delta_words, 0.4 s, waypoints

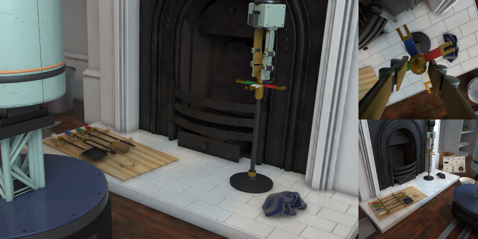R 308 296 1563, 0 100 -1, 36 -1 -93, 48. Base. Camera 794, 1 30 95, 100 -3 0

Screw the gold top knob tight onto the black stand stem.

R near 1 ccw 1 close 40 B500499500
